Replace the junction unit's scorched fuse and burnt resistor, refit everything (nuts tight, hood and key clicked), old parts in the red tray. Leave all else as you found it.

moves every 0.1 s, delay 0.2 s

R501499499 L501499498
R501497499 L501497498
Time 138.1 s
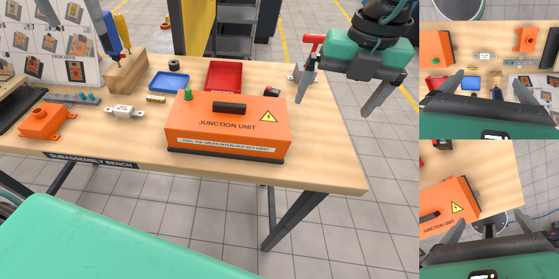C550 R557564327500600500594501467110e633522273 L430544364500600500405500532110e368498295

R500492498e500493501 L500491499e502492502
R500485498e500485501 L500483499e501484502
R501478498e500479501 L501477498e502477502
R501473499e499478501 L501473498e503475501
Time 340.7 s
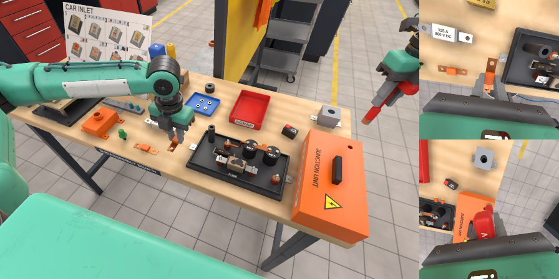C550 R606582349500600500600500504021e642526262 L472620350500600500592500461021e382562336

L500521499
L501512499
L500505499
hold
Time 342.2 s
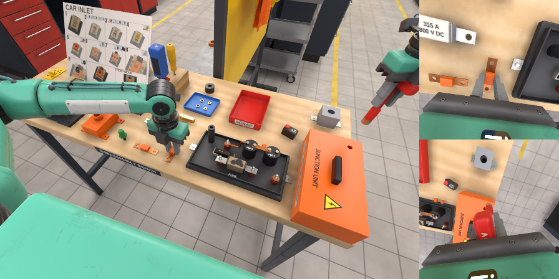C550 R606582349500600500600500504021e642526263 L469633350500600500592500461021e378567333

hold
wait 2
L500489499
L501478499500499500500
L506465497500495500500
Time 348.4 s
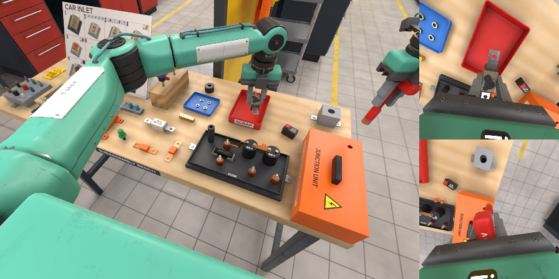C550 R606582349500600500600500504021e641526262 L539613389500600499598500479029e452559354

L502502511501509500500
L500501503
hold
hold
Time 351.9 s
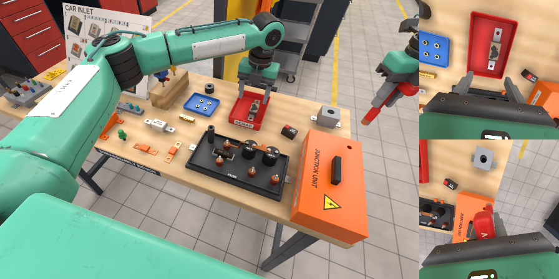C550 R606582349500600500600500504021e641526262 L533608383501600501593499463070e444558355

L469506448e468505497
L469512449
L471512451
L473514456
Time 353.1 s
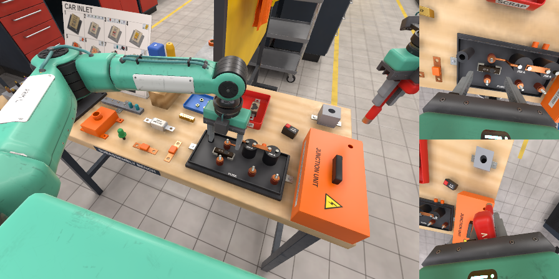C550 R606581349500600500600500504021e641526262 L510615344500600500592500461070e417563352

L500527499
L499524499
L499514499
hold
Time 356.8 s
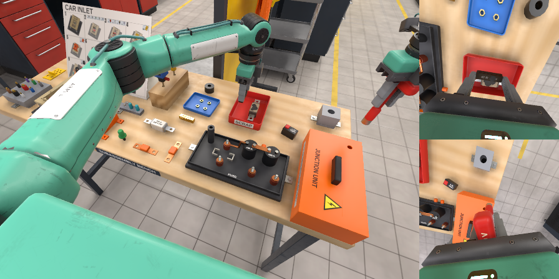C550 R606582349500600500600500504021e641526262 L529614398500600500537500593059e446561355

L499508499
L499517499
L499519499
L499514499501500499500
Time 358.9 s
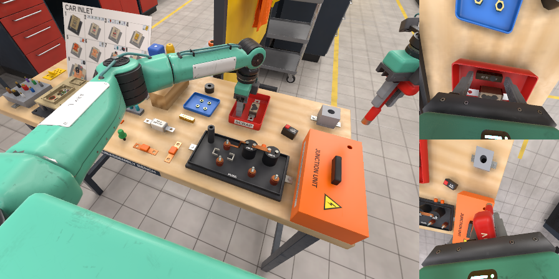C550 R606582349500600500600500504021e641526262 L530630398501600500538499593070e446569354

hold
L499489499e503493501
L498478499e502487502
L495462499500497500500e498482502
L489455497500492500500e491479502
L471465493500477500500
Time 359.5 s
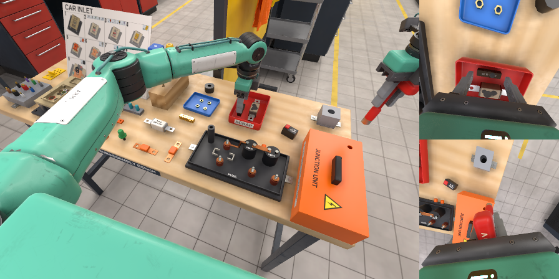C550 R606582349500600500600500504021e641526262 L529624398501600500537499593070e446566354

L453483490500462500500
L442499488499454500500
L440506487499451500500
L440510487499450500500e444506488
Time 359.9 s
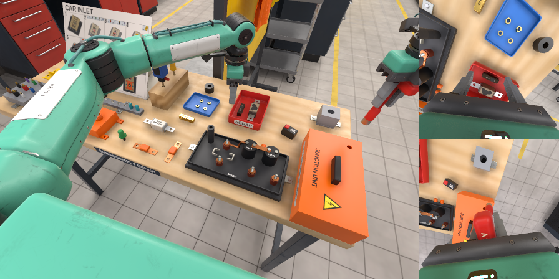C550 R606582349500600500600500504021e641526262 L516612395501600501499499600070e434561355

L441510487499451500500
L445509487499455500500
L452508488499460500500
L464506491499470500500
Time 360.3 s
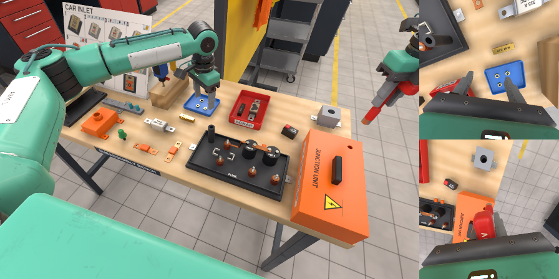C550 R606582349500600500600500504021e642526262 L489616390501600501428500570070e404564348

L476503494500480500500
L489501497500490501500
hold
L500499499
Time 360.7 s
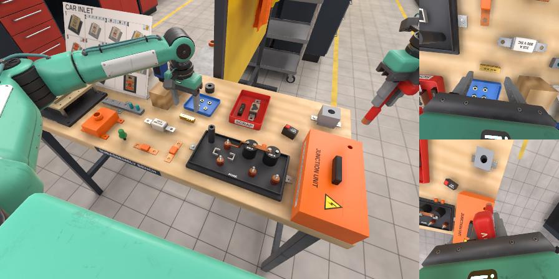C550 R606582349500600500600500504021e642526262 L478618387501600501410501544070e396565344

hold
L499500499
L500507499
L501514500
L501521501
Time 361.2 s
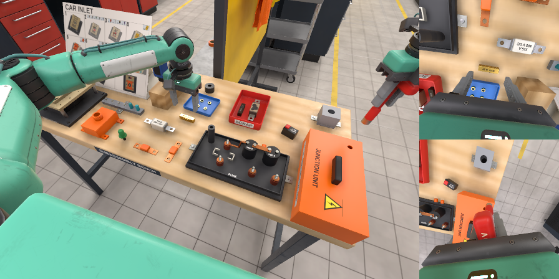C550 R606582349500600500600500504021e642526262 L478618387500600500410500543070e395565344

L500524501500501500500
L500522500e502506500
L499517499
L500509498
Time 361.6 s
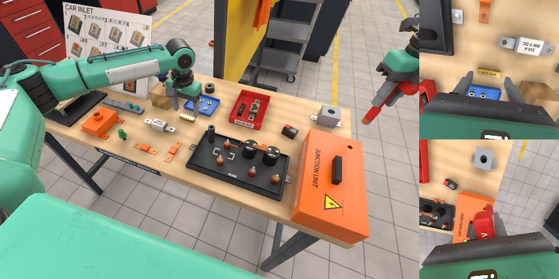C550 R606582349500600500600500504021e642526262 L478627388500600500410500544070e396569344

hold
L500499499
hold
L499498499500500499460
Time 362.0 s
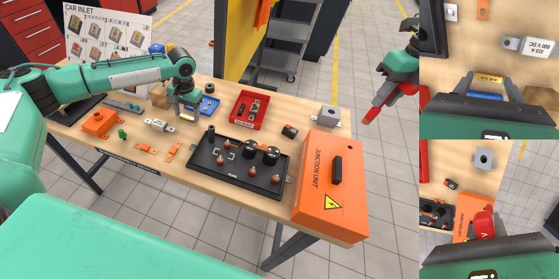C550 R606582349500600500600500504021e642526262 L478632388500600500410500544070e396570344

L499498499500500499460
L500499499500500500460
L500499499500500500490
L500499499500500500490
L500499499500500500490
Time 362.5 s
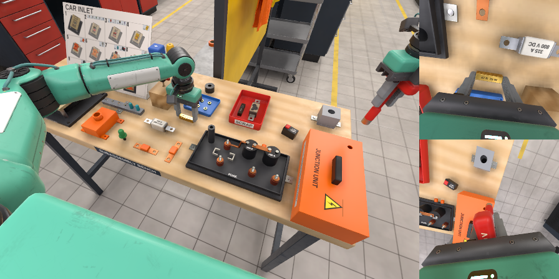C550 R606582349500600500600500504021e642526262 L478632388501600500410501544059e396570343

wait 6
L500499499
hold
hold
L500487499
L501474498
L503457495
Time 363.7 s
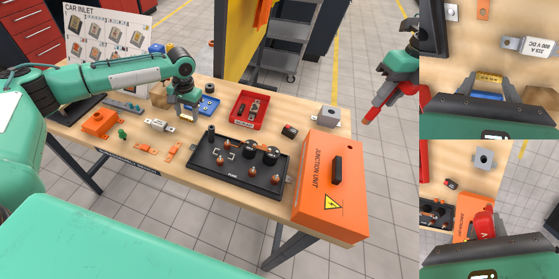C550 R606582349500600500600500504021e642526262 L478632388501600500410501544059e396570343

L507448488
L518451474500499500500
L528464460e514486508
L535476451500498501500e520491510
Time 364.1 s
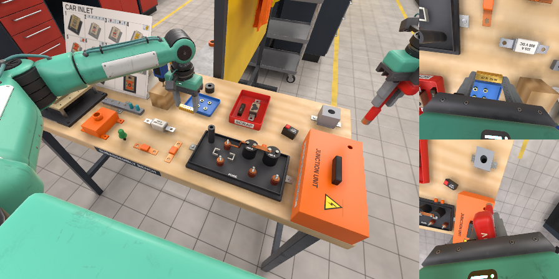C550 R606582349500600500600500504021e642526262 L480616386501600500410501544059e396565344

L538485448e524496511
L538495447500498500500e527501511
L538504447e530505511
L536512449499499500500e533508511
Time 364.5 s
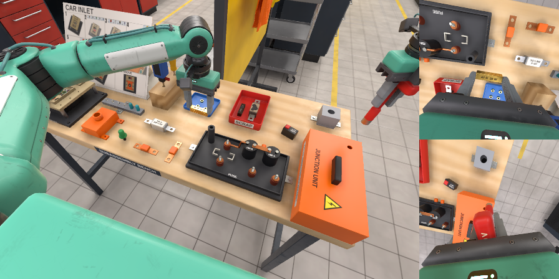C550 R606582349500600500600500504021e642526262 L493605368500600501409500542059e403560348

L531518455499499500500
L519522472
L507522489500499499500
L499515498
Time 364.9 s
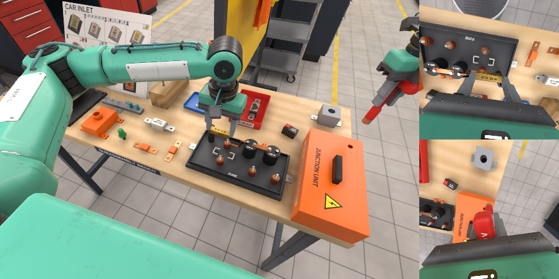C550 R606581349500600500600500504021e641526262 L508608347500600500408500540059e416562352

hold
hold
hold
L500508500
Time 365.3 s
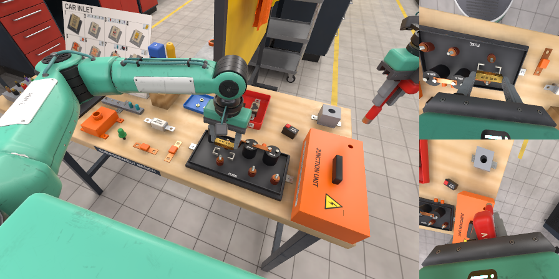C550 R606581349500600500600500504021e642526262 L510615344501600500408501539059e417566352

L500517500
L499520500500499500500
L499517500
L499514500
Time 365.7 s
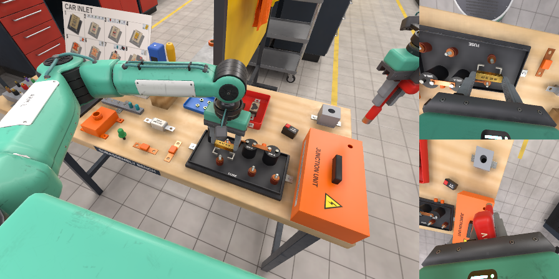C550 R606581349500600500600500504021e641526262 L510618344500600500408500539059e417568352

L499511499
hold
hold
L500499499
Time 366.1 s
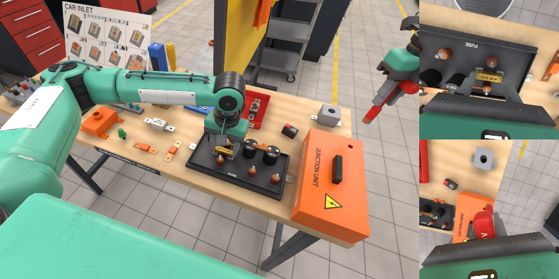C550 R606581349500600500600500504021e641526262 L510625344500600500408500538059e417571351

hold
hold
L499502499
L499503499
L499503499
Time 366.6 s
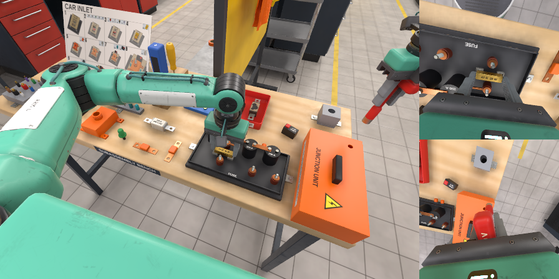C550 R606581349500600500600500504021e641526262 L510625345501600500408500538059e417572351

L499501499500500500510
L499499499500500500509
hold
hold
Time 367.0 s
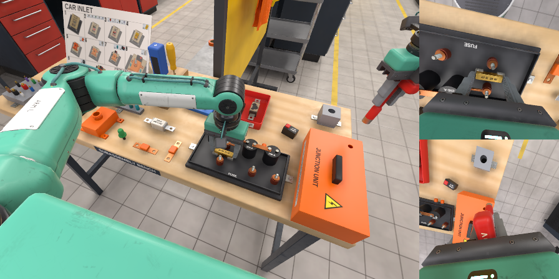C550 R606581349500600500600500504021e641526262 L510627344501600500408500538069e417572351

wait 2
L499490499
L499477500
L497462501500498500500e499478503
L491453504500494500474e494475501
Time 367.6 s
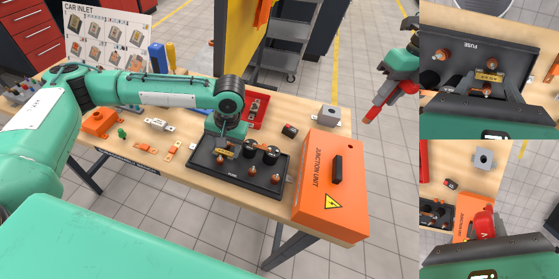C550 R606581349500600500600500504021e641526262 L510625344500600500408500538068e417572351

L475460513500482500500e479479496
L459475522500470500500
L449489528500463500500
L447496530500461500500
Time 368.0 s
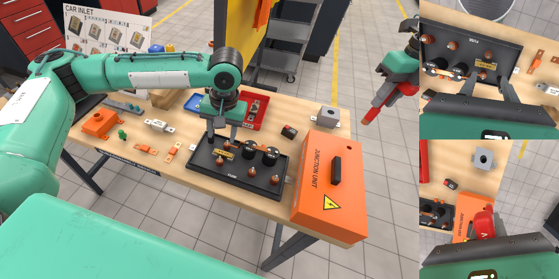C550 R606582349500600501600500504021e641526263 L505610347501600500404500527043e412563351

L447504529500460500500
L448508529500460500500
L449514528500460501500e465501478
L451518528500461501500
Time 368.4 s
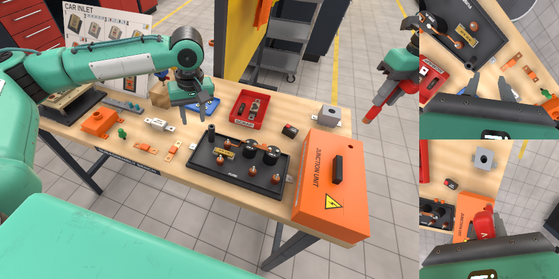C550 R606581349500600500600500504021e642526262 L484607360501600500404501471042e393562343

L454519526500463500500
L459519522500466500500
L469514517500475500500
L480509511501484500500
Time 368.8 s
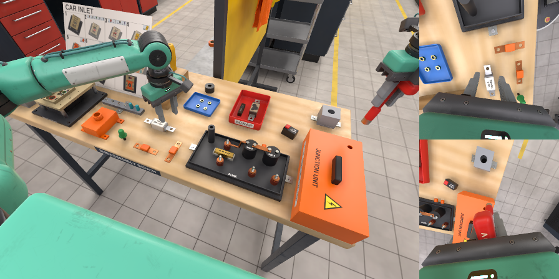C550 R606582349500600500600500504021e642526262 L464615372500600499435500424042e379563333

L491503505501492500500
L497500500
hold
hold
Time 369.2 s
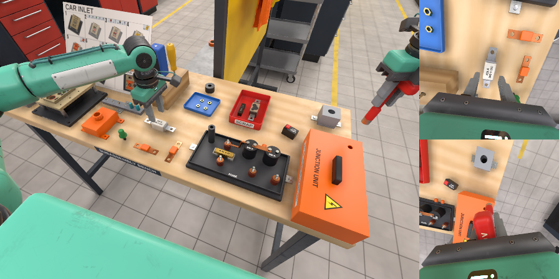C550 R606582349500600500600500504021e642526262 L454619378501600500458500409042e374565329

L501506499
L501513499
L500520499
L500523499
